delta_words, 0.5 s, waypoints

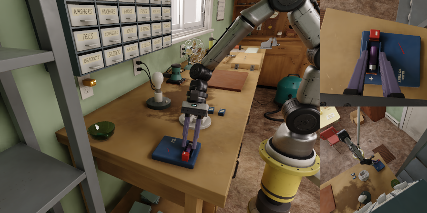R 82 384 510, -20 86 -47, -93 0 38, 22. Camera 429, -1 43 90, 100 3 0

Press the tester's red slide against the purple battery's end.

R left 3 up 19 near 1 tipaway 1 cw 1 tipleft 3 open 40
